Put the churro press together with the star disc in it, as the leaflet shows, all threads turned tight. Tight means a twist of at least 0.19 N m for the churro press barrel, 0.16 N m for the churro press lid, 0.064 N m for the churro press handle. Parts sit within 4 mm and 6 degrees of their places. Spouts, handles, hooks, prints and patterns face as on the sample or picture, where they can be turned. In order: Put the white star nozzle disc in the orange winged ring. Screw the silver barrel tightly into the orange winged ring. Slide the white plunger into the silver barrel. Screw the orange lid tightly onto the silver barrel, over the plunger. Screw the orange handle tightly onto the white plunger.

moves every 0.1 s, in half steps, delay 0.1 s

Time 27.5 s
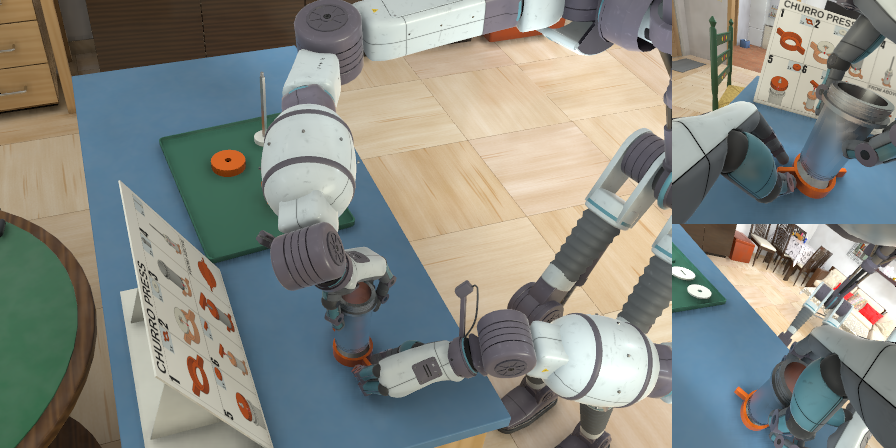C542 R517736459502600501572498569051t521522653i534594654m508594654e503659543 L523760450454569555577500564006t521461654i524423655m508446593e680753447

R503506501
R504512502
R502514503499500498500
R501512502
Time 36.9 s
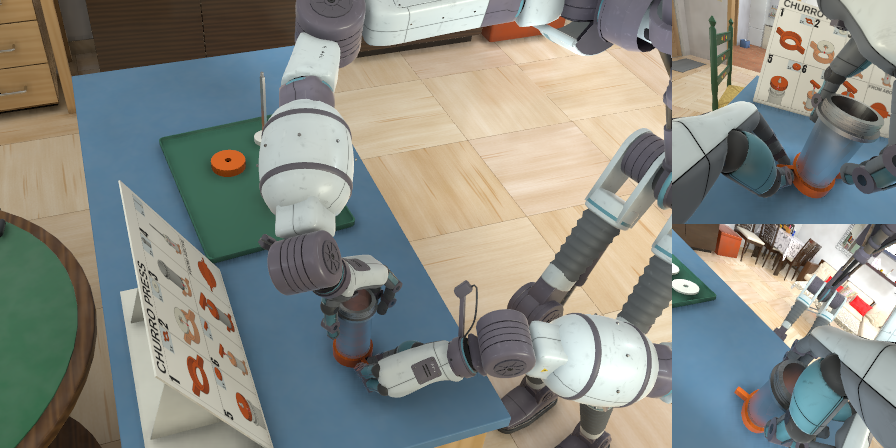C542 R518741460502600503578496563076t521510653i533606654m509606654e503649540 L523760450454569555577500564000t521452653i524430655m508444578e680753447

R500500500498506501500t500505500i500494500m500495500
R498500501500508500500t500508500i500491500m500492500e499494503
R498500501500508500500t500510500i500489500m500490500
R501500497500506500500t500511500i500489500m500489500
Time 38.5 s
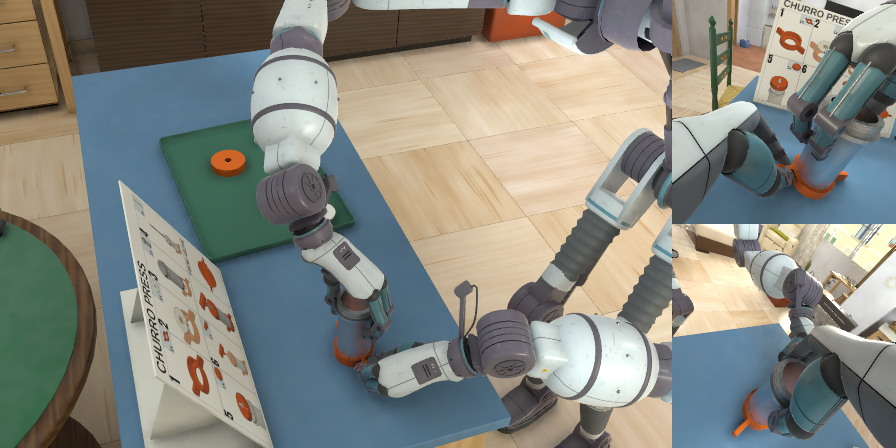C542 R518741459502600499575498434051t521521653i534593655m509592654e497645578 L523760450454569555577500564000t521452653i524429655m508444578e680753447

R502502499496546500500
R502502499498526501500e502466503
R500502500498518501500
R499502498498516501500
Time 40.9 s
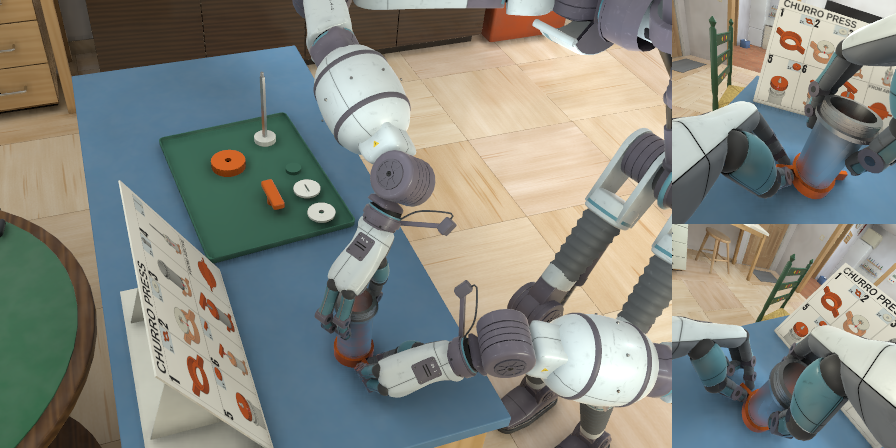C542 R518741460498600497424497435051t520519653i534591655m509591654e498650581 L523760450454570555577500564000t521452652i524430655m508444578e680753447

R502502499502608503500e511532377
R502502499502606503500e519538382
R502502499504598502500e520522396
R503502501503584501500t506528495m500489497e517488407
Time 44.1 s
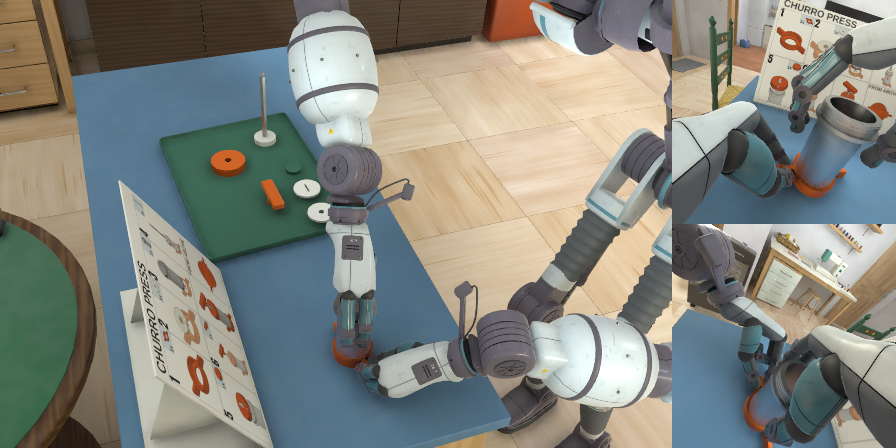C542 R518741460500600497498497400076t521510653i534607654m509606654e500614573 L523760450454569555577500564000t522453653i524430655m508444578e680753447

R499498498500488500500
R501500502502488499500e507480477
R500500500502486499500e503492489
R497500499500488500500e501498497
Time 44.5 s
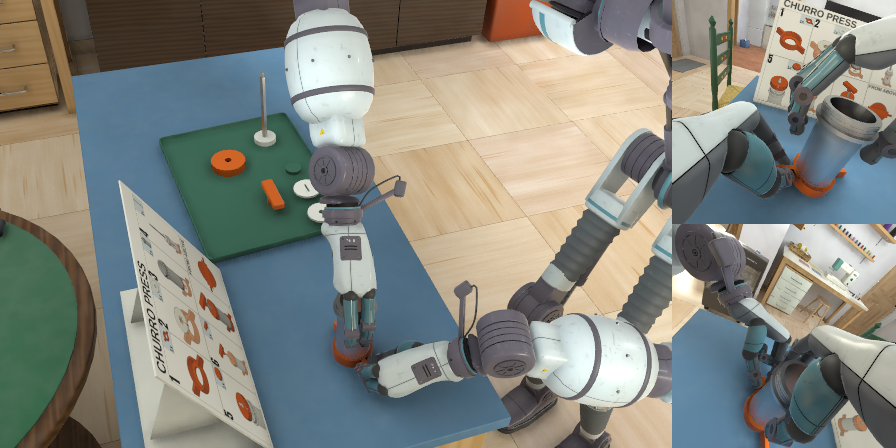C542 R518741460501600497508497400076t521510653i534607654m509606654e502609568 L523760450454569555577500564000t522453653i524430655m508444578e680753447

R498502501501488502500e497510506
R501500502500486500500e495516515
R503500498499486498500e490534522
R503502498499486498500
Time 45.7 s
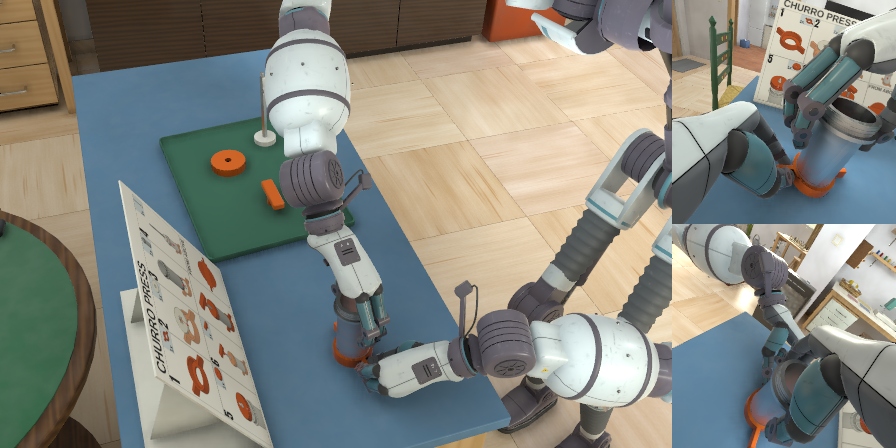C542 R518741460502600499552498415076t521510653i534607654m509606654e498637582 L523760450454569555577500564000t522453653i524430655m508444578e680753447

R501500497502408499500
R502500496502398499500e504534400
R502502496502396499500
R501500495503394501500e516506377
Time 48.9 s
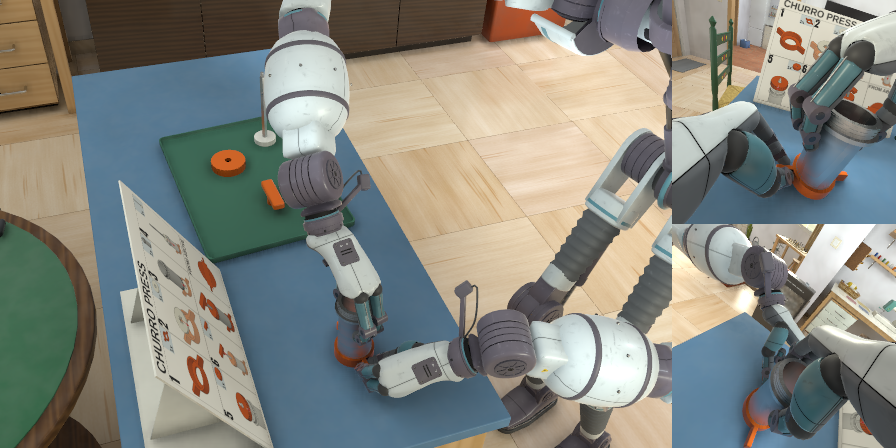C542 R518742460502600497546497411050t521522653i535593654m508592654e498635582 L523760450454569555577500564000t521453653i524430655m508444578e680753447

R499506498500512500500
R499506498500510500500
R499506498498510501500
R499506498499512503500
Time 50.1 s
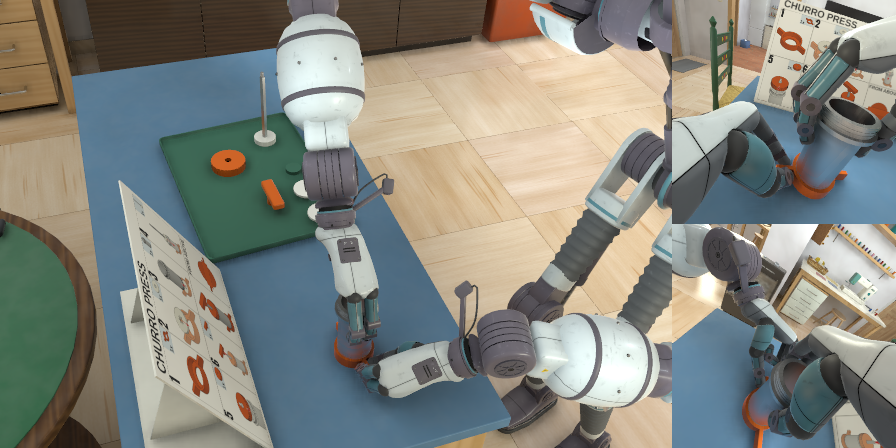C542 R518742459501600497521497402050t521521653i534593655m508592654e500615572 L523760449454570555577500564000t521453653i524430655m508444578e680753447

R499506503500510500500e503486489
R500506500500512500500e495518515
R501506497500522500500e483576561 Le498500501
R499506498499530503500e479608582
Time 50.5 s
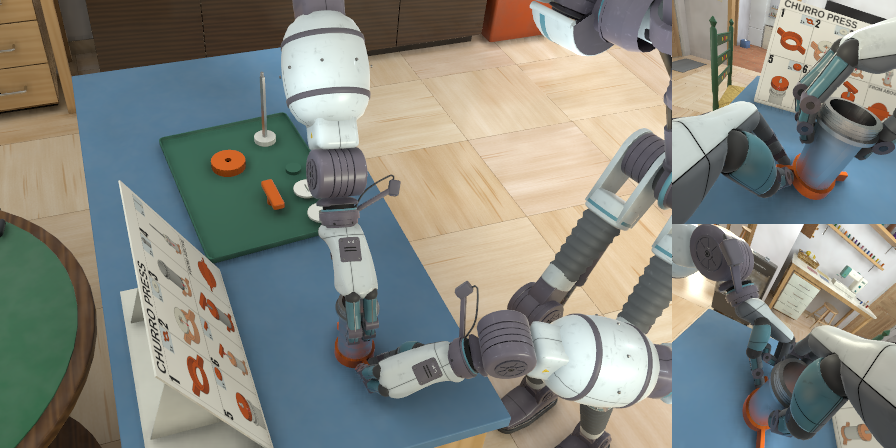C542 R518742460502600497513496401050t521521653i534593655m508592654e501612570 L523760449454569555577500564000t521453653i524430655m508444578e680753447

R494506501499534503500 Lt504489497
R496506500498534501500
R497506499498536501500
R499506498499544503500
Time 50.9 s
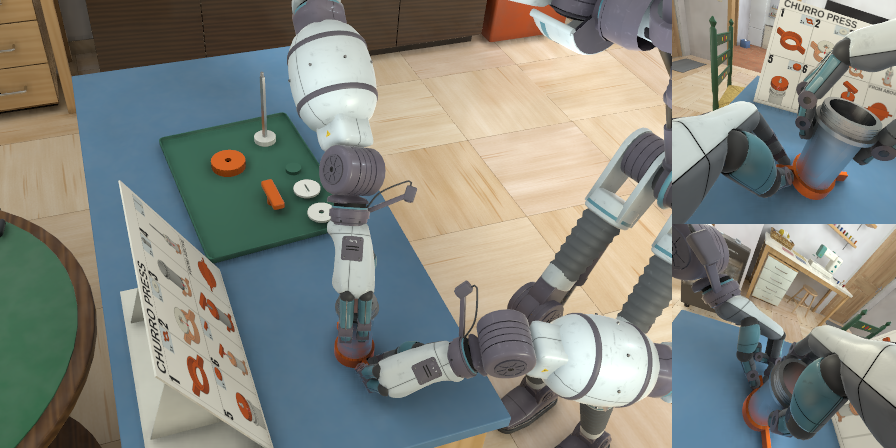C542 R518742460501600497490497401050t521521653i534592655m508591654e498630584 L523760449454570555577500564000t521453653i524430655m508444578e680753447

R499508498499566503500e498576508
R499506498499586503500e498572480
R499506498498596504500
R499506498498598504500t505527495i497487498e500556426
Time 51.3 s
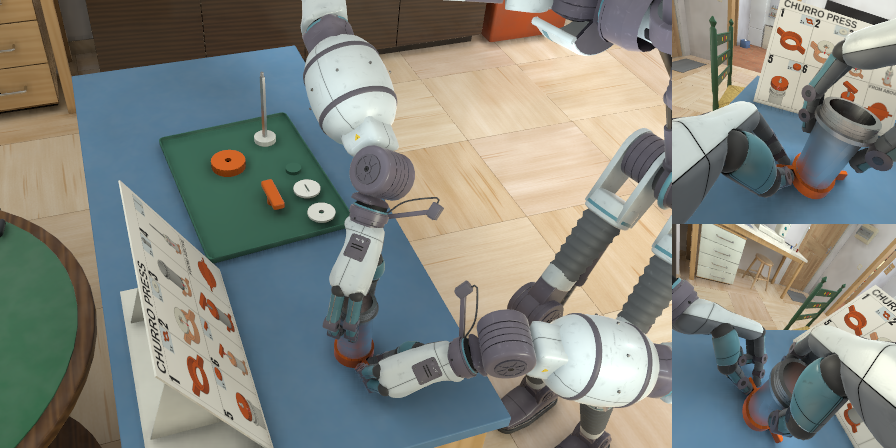C542 R518742460499600497447497415050t521521653i534592655m508592654e498645586 L523760450454570555577500564000t521453653i524430655m508444578e680753447

R501506497499600503500e503536398
R501506497500598504500e506526388
R501506497503588505500
R502506499502576503500e515538410
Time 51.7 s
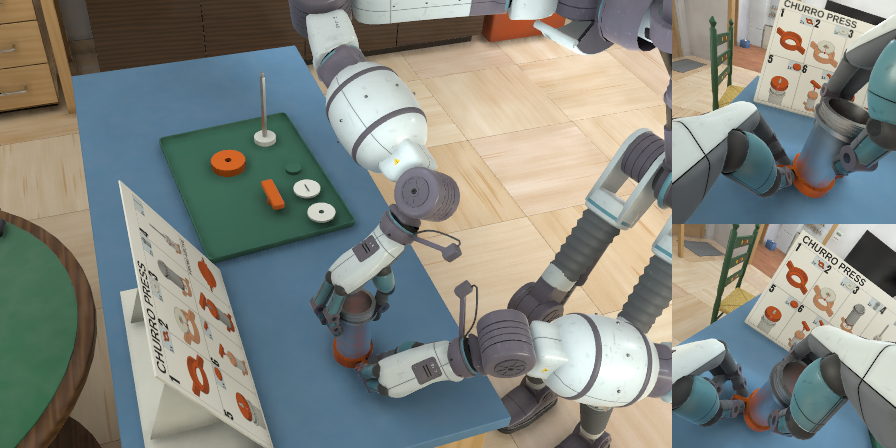C542 R518742460497600497404496471051t521521653i533593655m508592654e498653569 L523760450454570555577500564000t522453653i524430655m508444578e680753447

R500506500502566503500
R500506500502556503500
R499506498504550502500e512512445
R497506499504544502500t509527495m501490497e508484447
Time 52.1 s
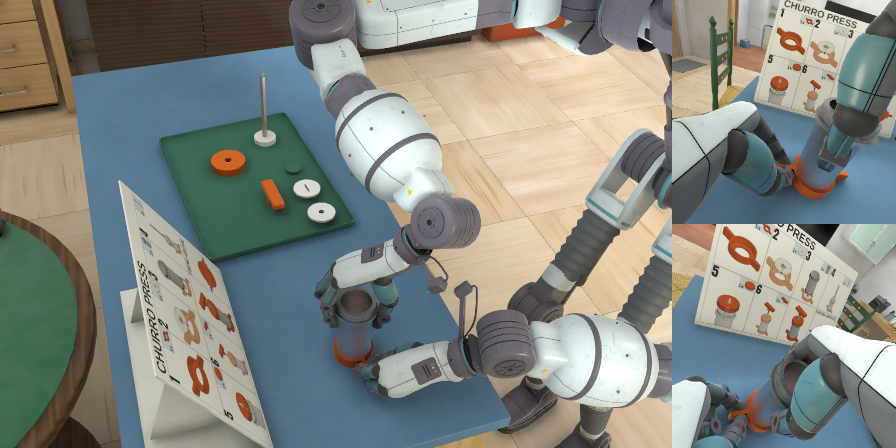C542 R518742460496600499402496519050t518521653i533593655m508592654e500660556 L523760450454569555577500564000t521452653i524429655m508444578e680753447

R497504499502530503500e506482459
R500500500500500500500t512527495e500500500 L500500500
hold
hold
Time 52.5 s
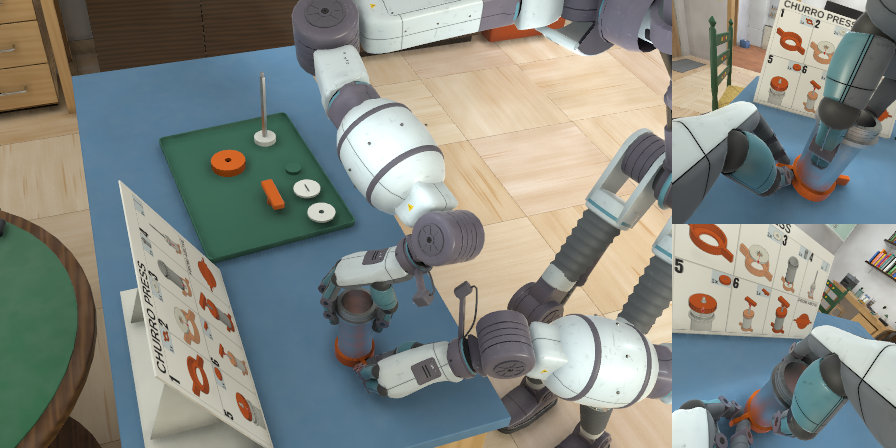C542 R518742459496600500407496535050t518522653i534593655m509593654e501658550 L523760449454569555577500564000t521451653i524429655m508444578e680753447

hold
hold
R500500500500500500500
hold
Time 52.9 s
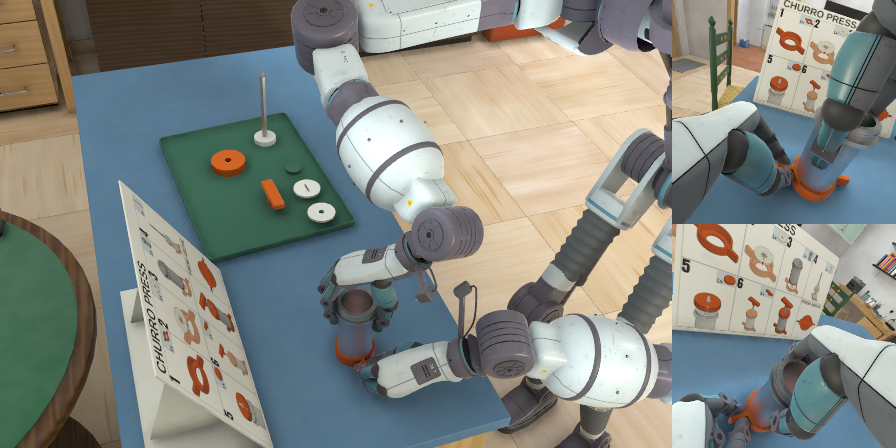C542 R518742460496600500406496533051t519521653i534593655m509593654e501659551 L523760449454569555577500564000t520451653i524429655m508444578e680753447

hold
hold
hold
R500500500500500500500
Rt510527495i497486497
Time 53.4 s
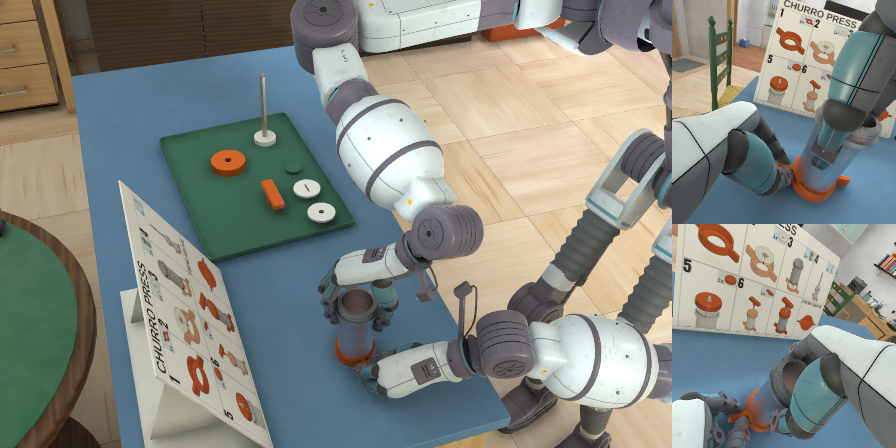C542 R519742460496600500405497532051t520521653i534593655m509593654e501659552 L523760449454569555577500564000t520451653i524429655m508444578e680753447

hold
hold
R496500498501502502500t506518497i498491498m500493498
R495500496501504502500t501504500i500498500m500498500
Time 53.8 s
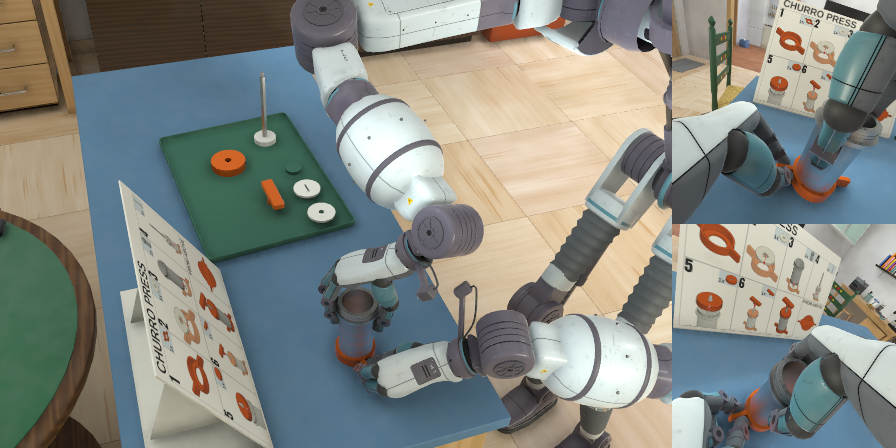C542 R519742460497600499405497532051t522522653i533593655m509593654e501659552 L523760449454569555577500564000t520451653i524429655m508444578e680753446

Rt500499500i501500500m500501500
R497500499501504502500i500501500
R500498500t501500500m500501500 Lt504493498i502514495
Rt501500500i499501500 Lt503496499i502509497
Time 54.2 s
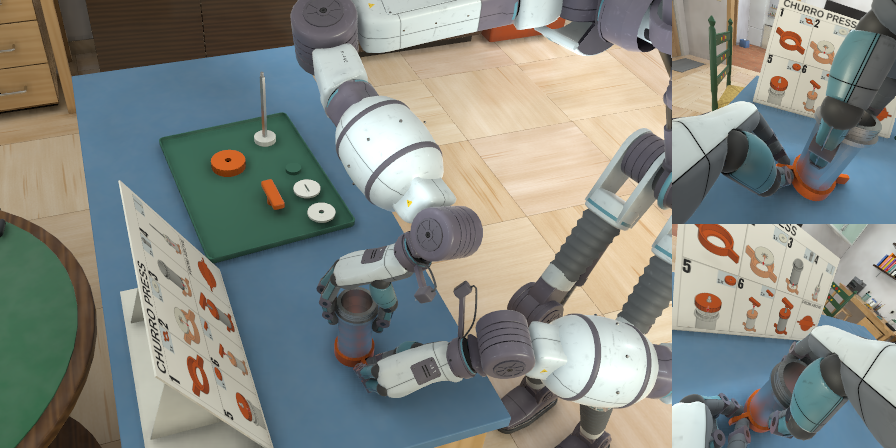C542 R518742460496600500406496533054t520519653i534594655m509594654e501659551 L523760450454569555577500564000t521452653i524429655m508444578e680753447

R500496500t501497500i500504500m500503500
R500494500t501493500i500509500m500508500 Li501508497
R500480500t501490500i500511500m500512500
R500466500t500490500i500510500m500511500e497460495
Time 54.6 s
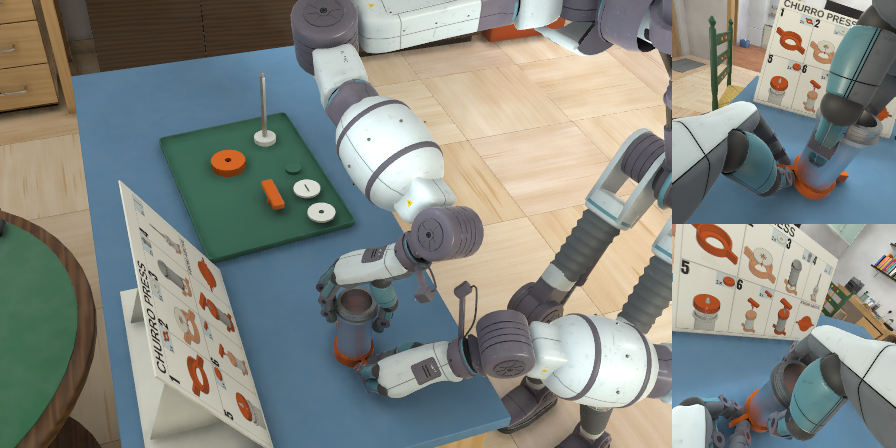C542 R518741460496600500406496534061t521516653i534599655m509598655e501658551 L523760450454569555577500564000t522453653i525430655m508444578e680753447

R500448500t500490500i500509500m500510500e496424489
R501438497t500494500e496406486
R502446499e497430495
R502460499e499464498
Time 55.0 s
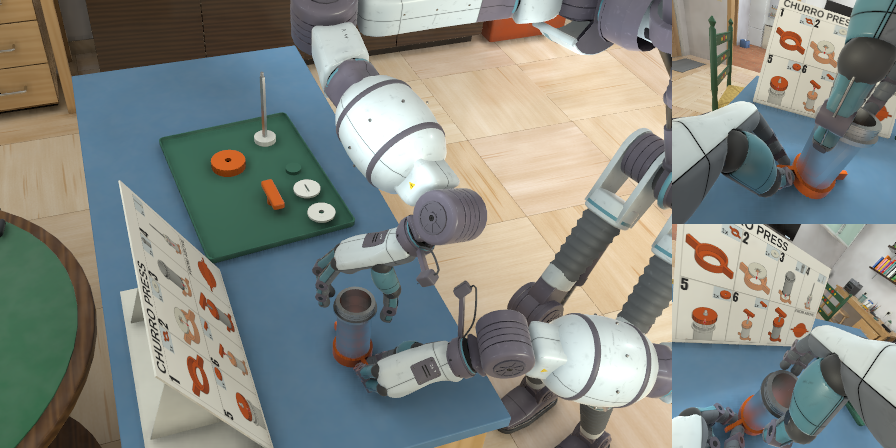C542 R518731460495600500406496534086t521505653i534611655m509611655e500645549 L523760450454569555577500564000t522453653i524430655m508444578e680753447

R500480500e500486500
hold
hold
hold
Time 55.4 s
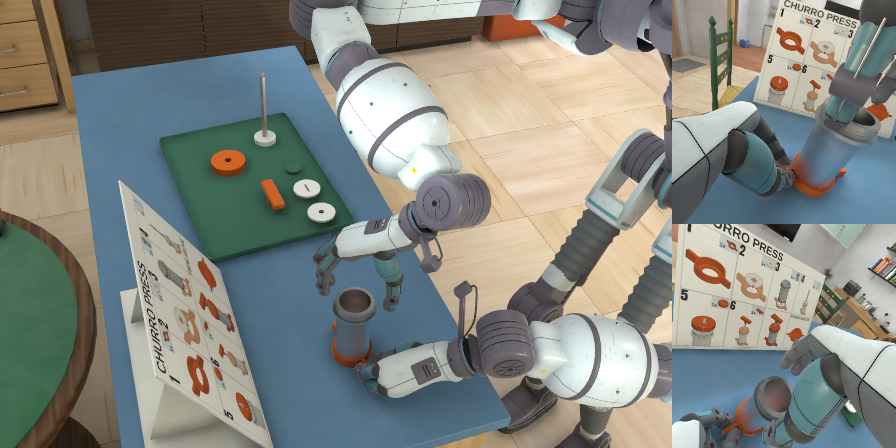C542 R518726460496600500406496534087t522504653i534612655m509612655e500640549 L523760450454569555577500564000t522454653i524430655m508444578e680753447

R491494517500498500500t500502500m500498500
R482486536500494500500t500506500i500496500m500495500
R468480560498492501500t500509500i500493500m500492500
R461476576500488500500t500511500i500490500m500490500e488472595
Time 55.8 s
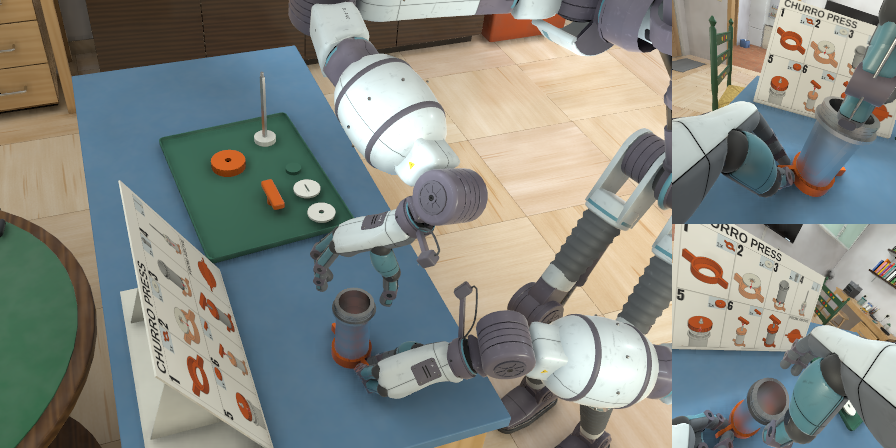C542 R516725463496600501405496532084t522506653i534611655m509610655e499639554 L523760449454569555577500564000t522454653i524430655m508444578e680753447

R457472588500486500500t500511500i500489500m500489500e490468617
R455470594501486502500t500510500i500489500m500489500e495470626
R455474598501486502500t500509500i500489500m500489500e504478632
R454470596500486500500t500509500i500489500m500495500e513480636
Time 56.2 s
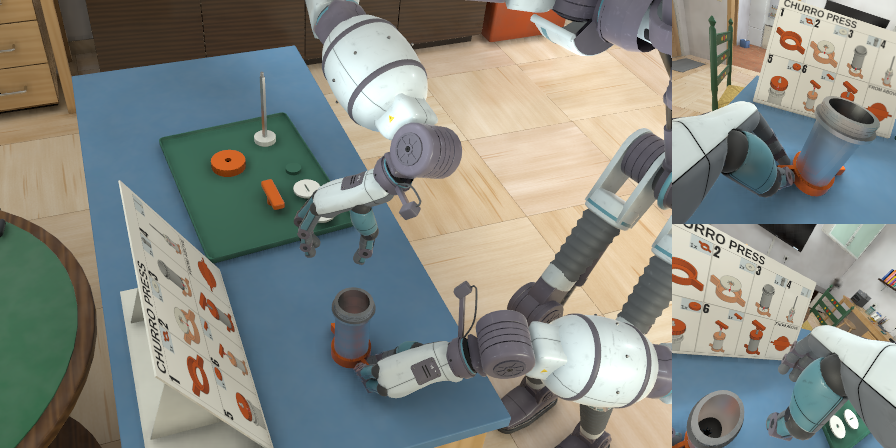C542 R508719481495600500403495523058t522519653i534598655m509597655e497634577 L523760450454569555577500564000t522454653i524430654m508444578e680753447

R454472596500486500500t500507500i500494500m500495500e522486636
R458480599503486501500t500502500i500496500m500496500e527496642 Lt501493498i501507498
R458474599501486502500t500498500m500499500e538498644
R459480600500486500500t500504499i500496499m500498499e549504643
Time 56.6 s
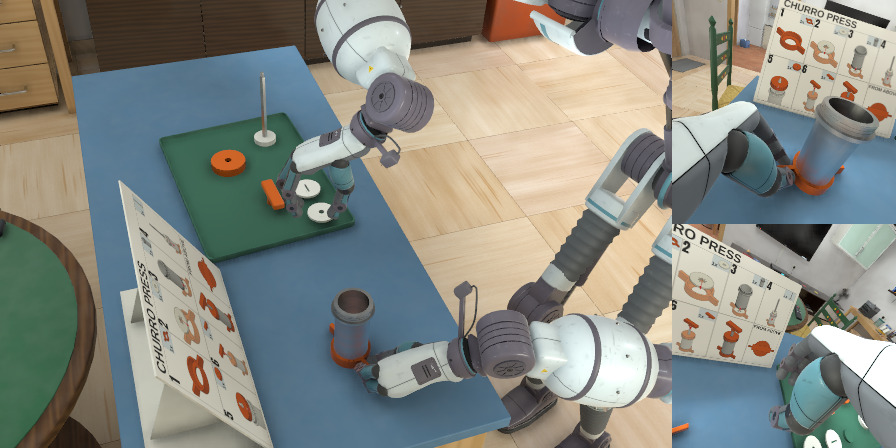C542 R498713501494600500401494512041t522527653i534588655m509589655e502631607 L523760450454569555577500564000t522454653i524430655m508444578e680753447

R462480601500484500500t500501500i500499500m500499500e561514643
R465482602501484502500t500502500i500499500e570522642
R466486604501486502500t500506499i500498499m500496499e577524636
R468494604500486500500t500501500i500501500m500499500
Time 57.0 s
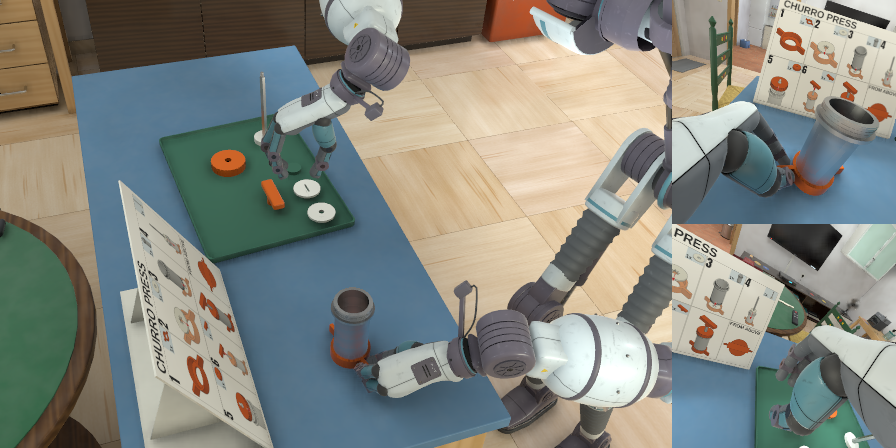C542 R490709523493600499400493500038t522528653i534586655m509588654e515633637 L523759449454569555577500564000t522454653i524430655m508444578e680752447

R469492606498486501500
R472492607499486503500
R475494607499486503500m500501500
R475496607500486500500
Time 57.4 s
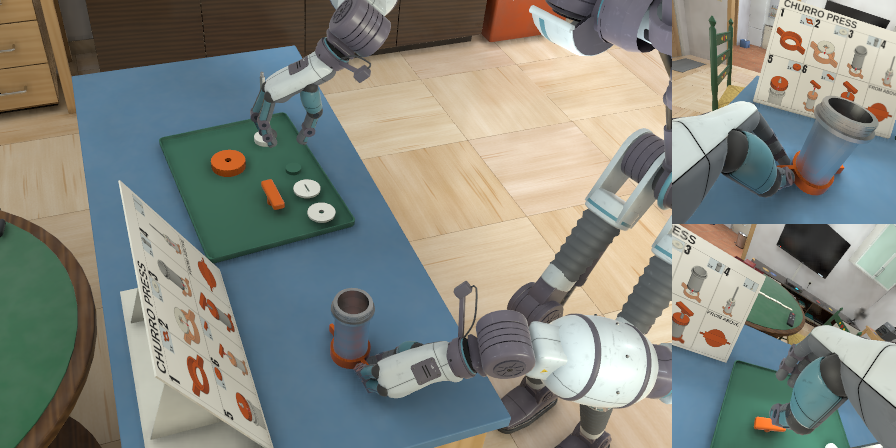C542 R484707545493600498401492490036t522530653i534587655m509587654e535642663 L523760450454569555577500564000t522454653i524430655m508444578e680753447

R475496607500486500500e614546579
R475496607499486503500e610544565
R477496606499484503500e611540558
R478496608500484500500e602532547
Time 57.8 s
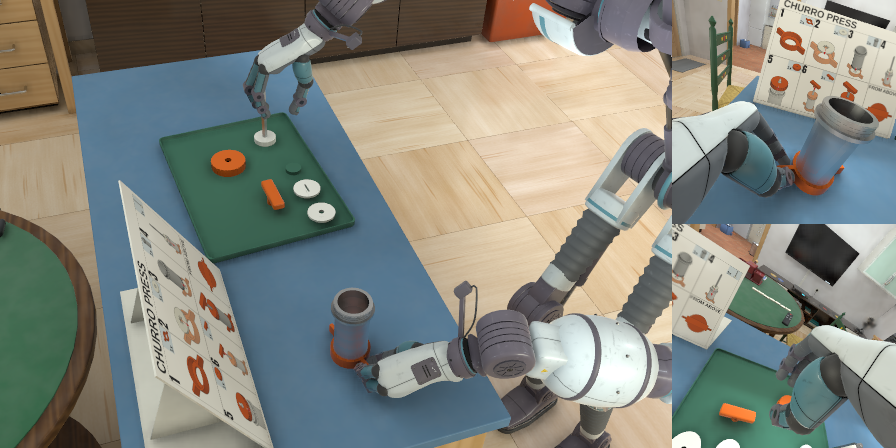C542 R478706568492600498403491479037t522529653i534587655m509587654e559651680 L523760450454569555577500564000t522454653i524430655m508444578e680753447

R477492606498486501500e594526538 Lt500492497i501509497
R478500608500486500500e585522531
R478494608501486502500e577518524 Li502510497
R479498607501486502500e567510519 Lt501491498
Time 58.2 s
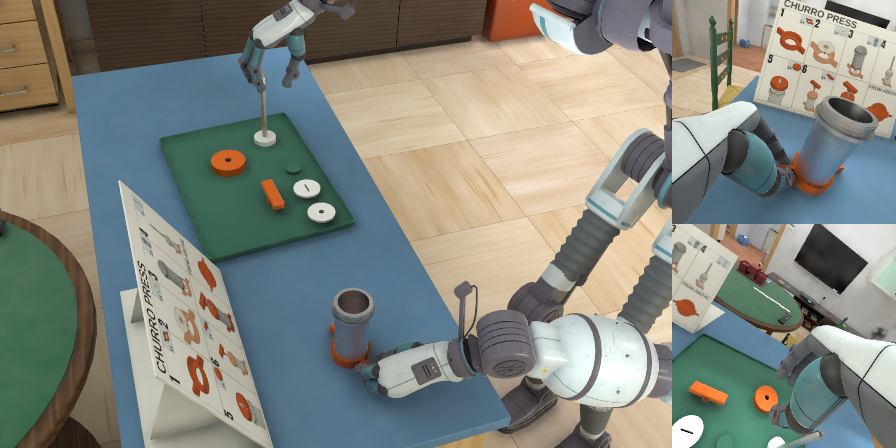C542 R474705590492600496406491468037t522529653i534587655m509587654e580657688 L523760450454569555577500564000t522453653i524430655m508444578e680753447

R479502598499486503500e554510513
R482510587500486500500e540508509 Lt501490497
R487518561500488500500
R492520535500492500500 Li501510496
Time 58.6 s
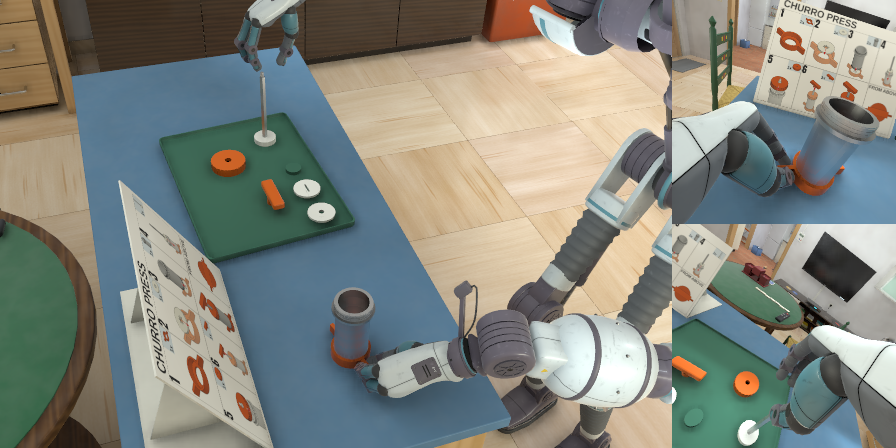C542 R470705611491599495410490458037t522529653i534587655m509587654e592659691 L523760450454569555577500564000t522453653i525430655m508444578e680753447

R496514514
hold
hold
hold
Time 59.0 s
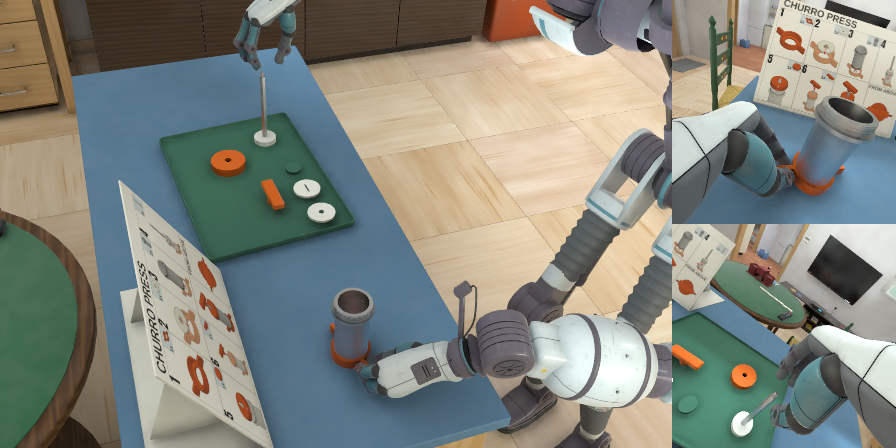C542 R468708616491599495411490455037t522529653i534587655m509587654e593659691 L523760450454569555577500564000t522453653i524430654m508444578e680753447

R495498499501498502500
R492494498
R494496497
hold
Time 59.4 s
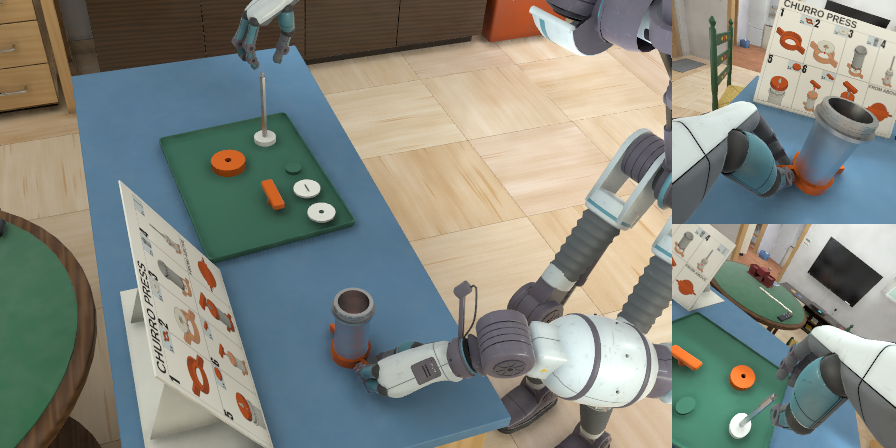C542 R467708616491599495412489454037t522529653i534587655m509587654e593659691 L523760450454569555577500564000t522453653i524430654m508444578e680753447

hold
hold
R498516501t500503500i500496500m500497500
R497536499502500499500t500505500i500494500m500495500
R495552499e492502498
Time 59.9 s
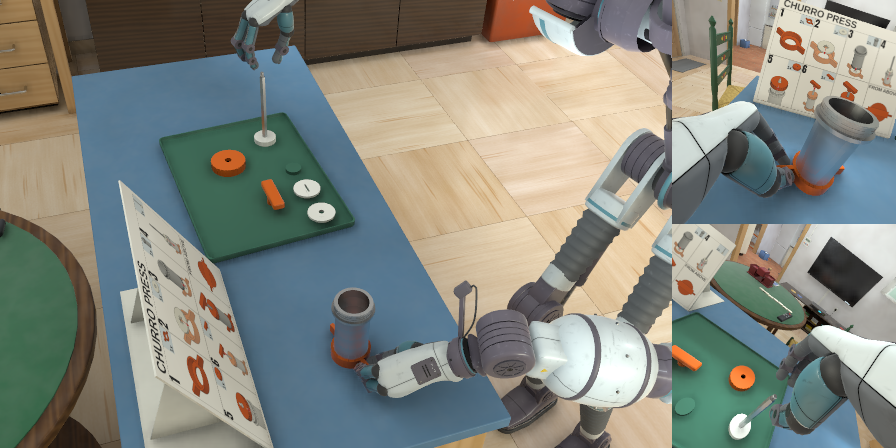C542 R467709616491599495412489454036t522530653i534586655m509587654e592659691 L523760450454569555577500564000t522453653i524430654m508444578e680753447

R494558497t500504500i500496500m500496500e491510496
R496552498t500501500m500499500
R497538499t500505499i500496499m500498499
R500518500t499501500i500500499m500499500
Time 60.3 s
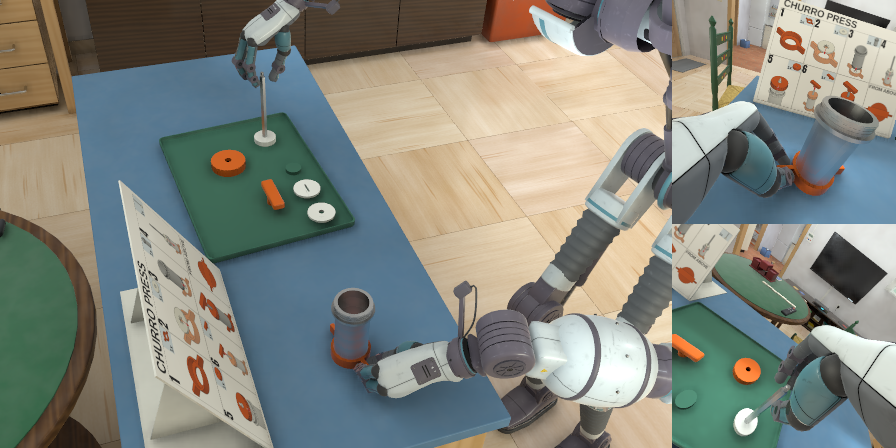C542 R466720615491600496412490454026t522535653i534580655m509581654e590659691 L523760450454569555577500564000t522453653i524430654m508444578e680753447

Rt500502500i500499500m500499500
Rt500498501i500502501m500500501
R500500500t500501500i500500501 L500500500
Ri500499500m500499500
Rt500505500i500495500m500495500
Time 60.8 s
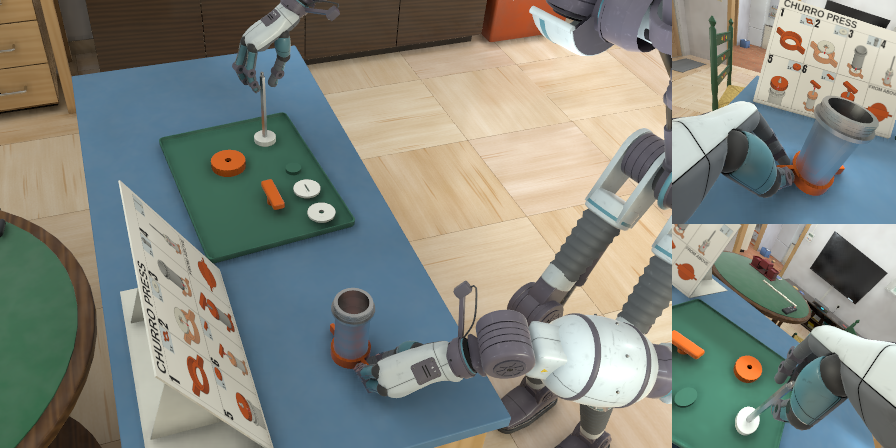C542 R466722615491600496412490454023t522536653i534580655m509581655e590659691 L523760450454569555577500564000t522453653i524430654m508444578e680753447

Ri500494500m500495500
Rt500504500i500494500m500495500
Rt500504500i500494500m500495500
Rt500504500i500494500m500495500
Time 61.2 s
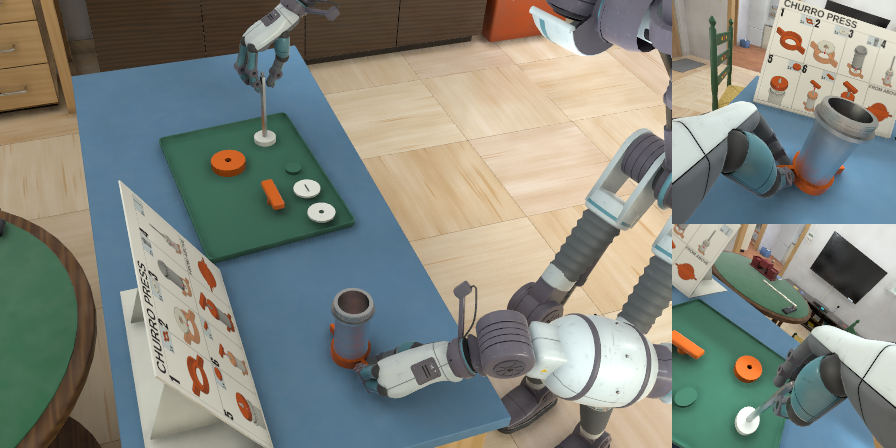C542 R466722615491600496412490454013t522541653i534573655m509575655e590659691 L523760450454569555577500564000t522453653i524430654m508444578e680753447

Rt500504500i500494500m500495500
Rt500504500i500494499m500495500
Rt499500500i500498499m500495500
Rt500499500m500495500
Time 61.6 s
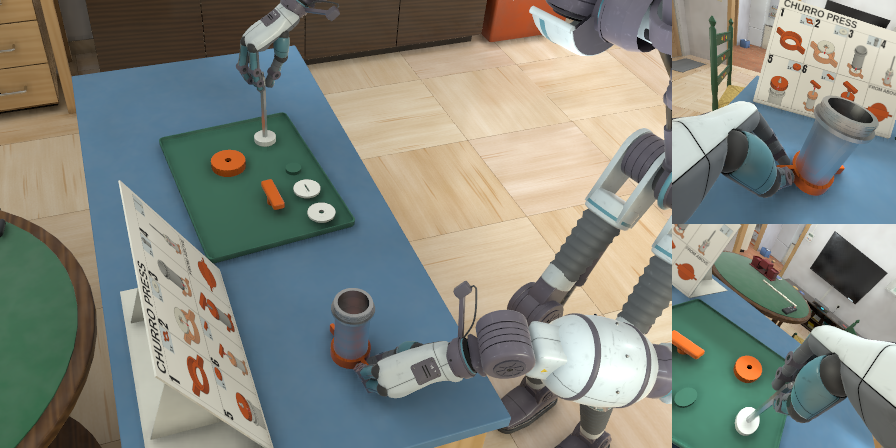C542 R466722615491600496412490454004t521544654i534568655m509569655e590659691 L523760450454569555577500564000t522453653i524430654m508444578e680753447

Rt501505499i499496499m500499499
Rt501510497i499494499m500499498
R501498497
R503486489t501509497i499494498m500498498
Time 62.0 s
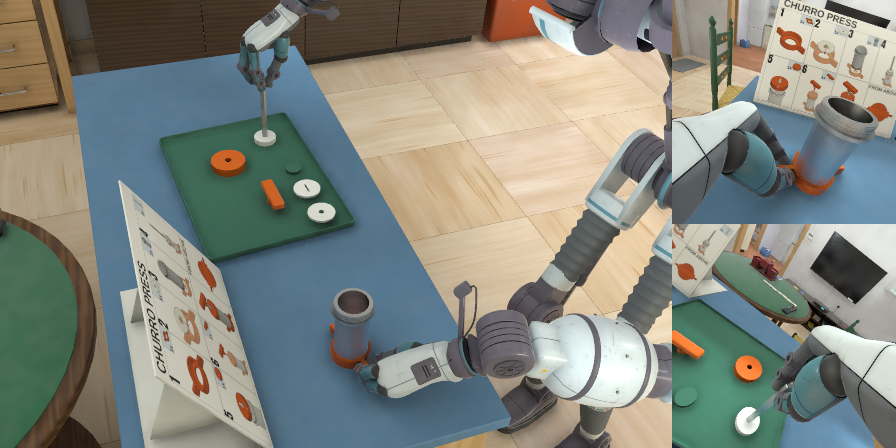C542 R466722615491600496412490454000t521546653i534566655m509567654e590659691 L523760450454569555577500564000t522453653i524430654m508444578e680753447

R507470477m500497499
R517460450500498500500t502507498e489498497
R525460425t502508498i498495498e481502495
R530460408500498500500t502509498i498494498m499497499e470498492
